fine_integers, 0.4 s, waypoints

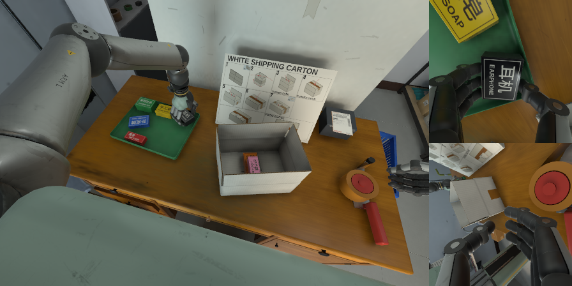R 459 -422 203, 16 75 -64, -13 -62 -77, 15, tips 0 -18 145, 23 15 146, 0 15 147, -23 15 146. L 637 294 31, 0 -1 -100, 83 -56 0, 50, tips 0 34 145, 23 -34 147, 0 -34 146, -23 -34 146. Base. Head 15 57. Camera 123 17 696, 52 14 -84, 26 -96 0
45917,-42155,20286,-22529,2328,-1130,1486,0,-1755,14537,2303,1467,14643,0,1501,14666,-2303,1465,14634,63746,29413,3150,27668,14793,-66,4989,0,3379,14459,2303,-3379,14654,0,-3379,14649,-2303,-3373,14646,0,0,0,2680,9986

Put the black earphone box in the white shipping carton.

45921,-42153,20283,-22534,2325,-1135,1481,0,-1712,14523,2303,1500,14655,0,1535,14677,-2303,1498,14646,63635,29368,9708,28483,13207,-78,3444,0,1815,14054,2303,-2386,14446,0,-2388,14448,-2303,-2377,14450,8,1,1,2658,9975
